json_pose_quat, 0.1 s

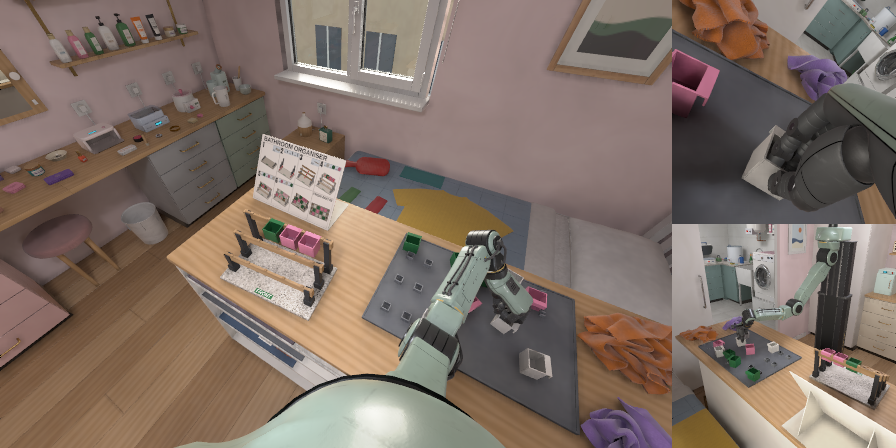R 620 -319 70, -4 -7 -100, -46 -89 8, 0, tips 19 48 148, 31 65 150, 8 66 150, -13 48 75. Base. Camera 105 28 844, 64 24 -73, 35 -94 0
{"arm": {"position": [0.620, -0.319, 0.070], "rotation": [0.039, 0.971, -0.235, -0.011], "gripper": 0.000, "thumb": [0.019, 0.048, 0.148], "index": [0.031, 0.065, 0.150], "middle": [0.008, 0.066, 0.150], "ring": [-0.013, 0.048, 0.075]}, "base": [0.000, 0.000, 0.000]}

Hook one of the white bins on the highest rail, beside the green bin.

{"arm": {"position": [0.624, -0.316, 0.112], "rotation": [0.040, 0.972, -0.233, -0.013], "thumb": [0.021, 0.060, 0.144], "index": [0.030, 0.058, 0.148], "middle": [0.007, 0.060, 0.147], "ring": [-0.013, 0.049, 0.072]}}
